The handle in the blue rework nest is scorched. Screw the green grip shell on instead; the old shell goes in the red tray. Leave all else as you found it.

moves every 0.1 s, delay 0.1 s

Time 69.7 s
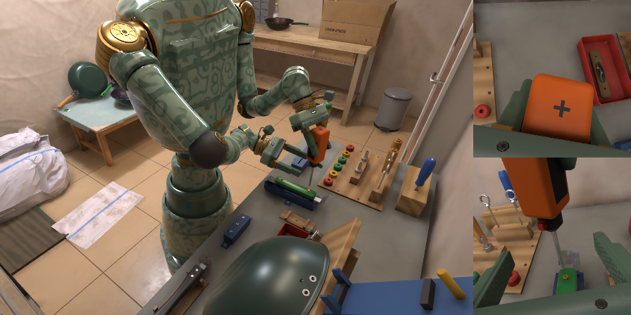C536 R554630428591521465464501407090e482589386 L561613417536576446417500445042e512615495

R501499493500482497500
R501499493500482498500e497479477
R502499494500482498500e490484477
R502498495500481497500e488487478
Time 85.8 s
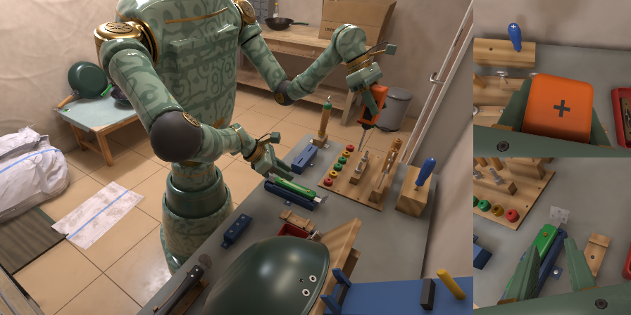C536 R542631417579561502500503400029e471561357 L604586430545577454429500430042e546597489

R494482490499516507505 L550489503500495499500
R494482490499516507500 L550493505500495499500
R495483490499515506500 L551496506500495499500
R497489494499510503500 L552497507500495499500e514469487
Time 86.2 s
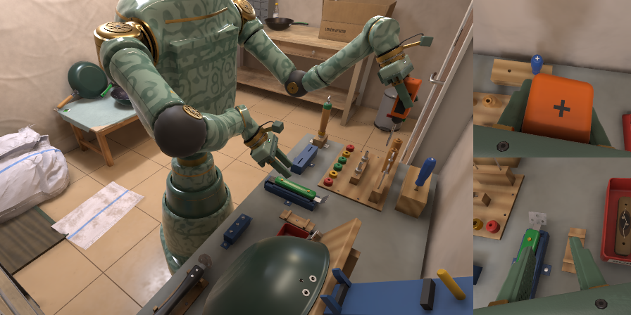C536 R540623412571569484477501403040e474559358 L626581431548577457434499425042e554586484

R499496498500504501500 L552498507501495499500e516465489
L551498507501495499500e518458491
L548498506501496499500e518454495
L529498503e511469499
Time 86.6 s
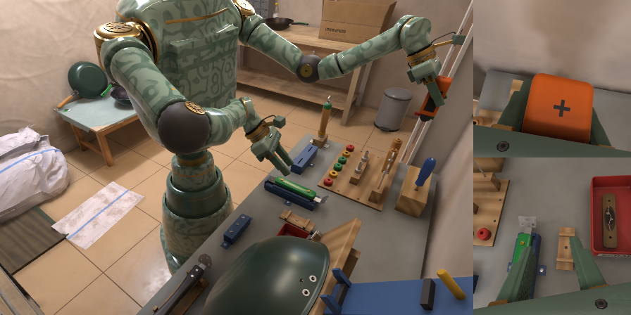C536 R539621411567571478468500405040e475558359 L649581435551577461440499420042e561570479

R499500501 Le504489500
L500498502500499499500
hold
hold
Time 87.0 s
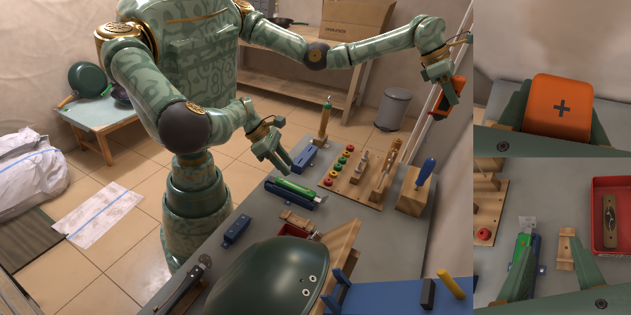C536 R539621411567571478468500405040e475558359 L657580435552577462442500419042e564562479

hold
R499505500e499510499 L499504500e499504496
R499513501e497524498 L499512499e498512491
R500521500e496535497 L500521499e497521488
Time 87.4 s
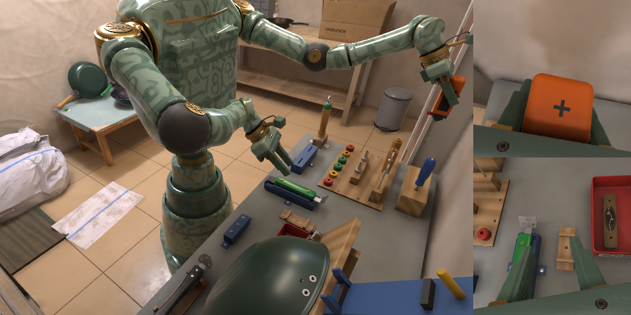C536 R539622411567571478468500405040e475559359 L657581436552577462442500419042e564563479

R500525500500500501500e496539497 L501526499501500500500e497525488
R499525500e497538497 L500525500e499526490
R499523501e498535497 L499521501e499526491
R499519501e499532497 L498518501e500525491
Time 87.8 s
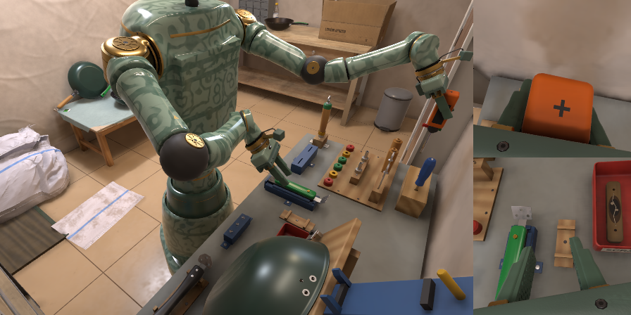C536 R539632411566572478468500405040e473575358 L658592435552577463442500419042e563573474

R499519501e499532497 L499518501e500525492
R500519501e498533498 L499518500e501524492
R500517501500499499500e498533498 L499515500e500522491
R499514501e498533498 L499512501e501521490
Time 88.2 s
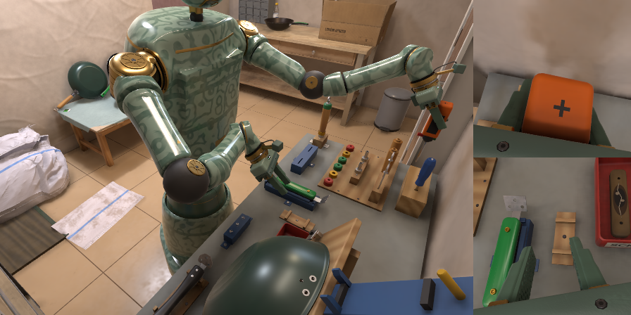C536 R539641411566572478468500405040e473589357 L657601435552577463442500419042e562584470

R499509500e497531499 L499506501e501517491
R499502501e497519501 L498500501e500507494
R499499501
hold
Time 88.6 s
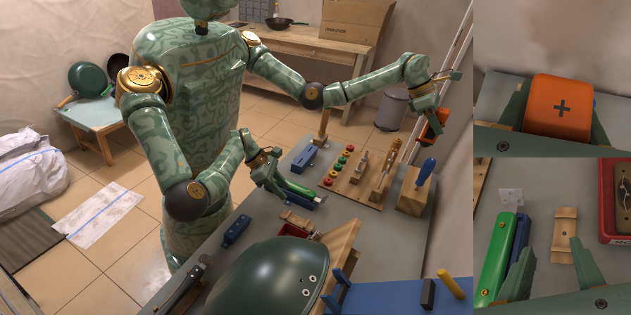C536 R539645410567571478468500405040e472601356 L657605435552577463442500419042e563591467

hold
hold
L514505496
L525510493
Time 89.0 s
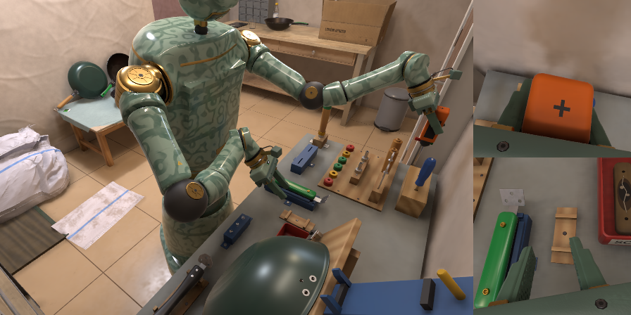C536 R539645411567571478468500405040e471601356 L657604436552577463442500419042e562591467

L520516495
L508519498499500499500
L501516499
L499511500
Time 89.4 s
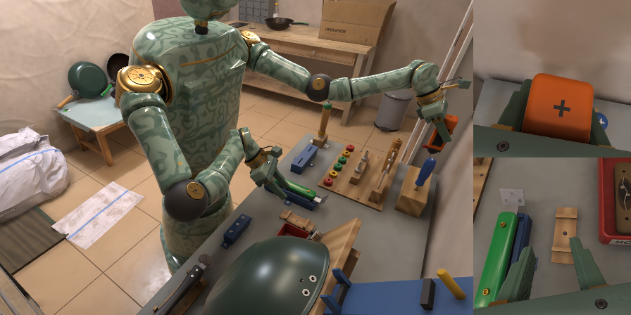C536 R539645411567571478468500405040e471601356 L665611434552577463442500419042e567586470

L499510501
L499509501
hold
hold
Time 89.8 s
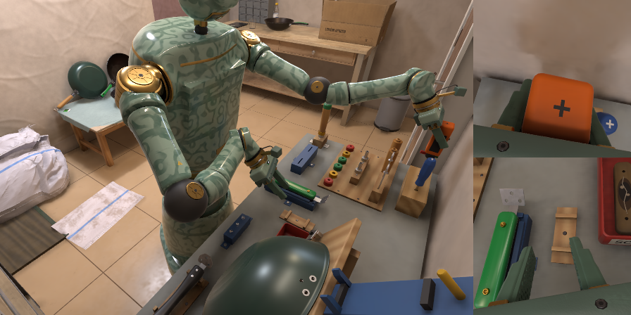C536 R539645411567571478468500405040e471601356 L665616434553576463442500419042e567588471

L499499500
hold
L499501500
L499511500
L499522500
L499532500
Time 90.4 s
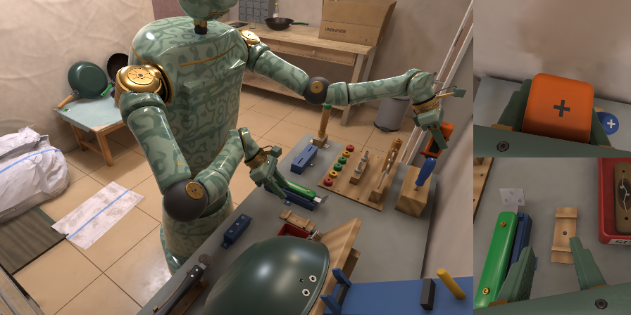C536 R539644411567571478468500405040e471601356 L665616434553576463442501419042e567588471

L500541499
L502540497
L501510499499500500533
L497501500
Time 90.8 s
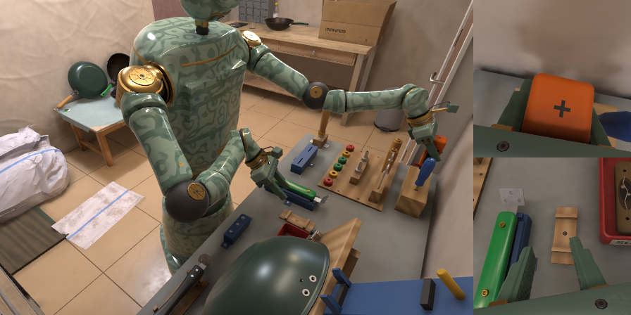C536 R540645410567571478468500405040e471601356 L665630434552577463442500419042e566592472

hold
L501502500
hold
hold
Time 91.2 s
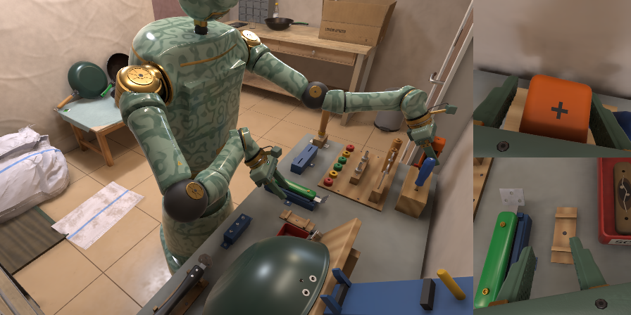C536 R539645411567571478468500405040e471601356 L665630433552577463442500419075e566593472

hold
hold
L491492508
L481484515
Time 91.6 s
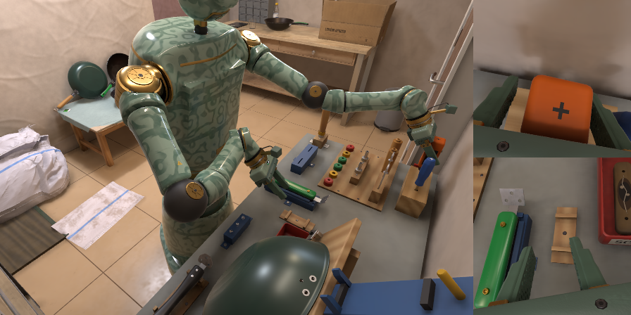C536 R539645411567571478468500405040e471601356 L665630434552577463442500419075e566592472

L472479520499500499500
L469476523498500497500
L466474527497500496500
L466474527496499496500e478527503
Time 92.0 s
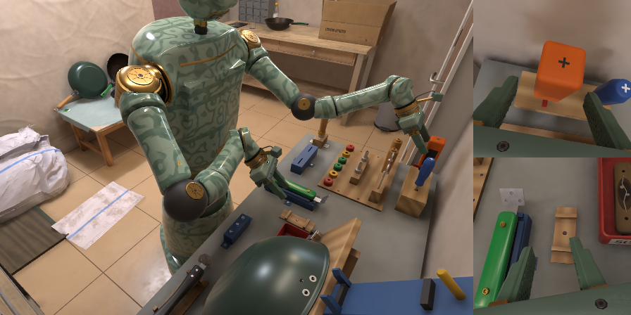C536 R539645411567571478468500405040e471601356 L655621441555574461442500419075e556603468

L477483517e488519506
R500500500499500500500 L491494506
R500500500 L499500500500501500500
hold
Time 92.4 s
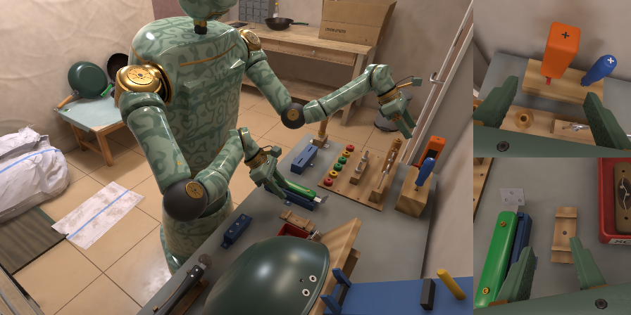C536 R539645411567571478468500405040e471601356 L645614448558571459442500418075e550611468

hold
hold
hold
hold
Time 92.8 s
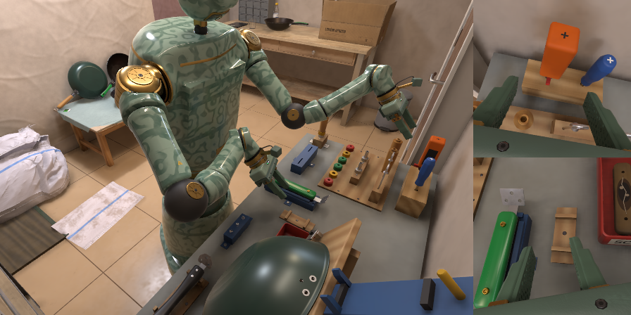C536 R539645411567571478468500405040e472601356 L645614448558570459442500419075e550611468

hold
hold
hold
hold
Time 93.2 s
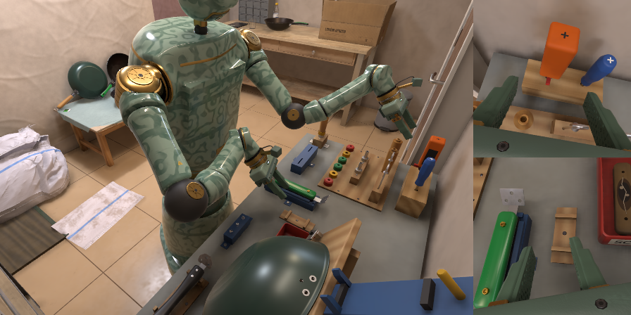C536 R539645411567571478468500405040e472601356 L645614448558570459442500419075e550611468

hold
hold
hold
hold
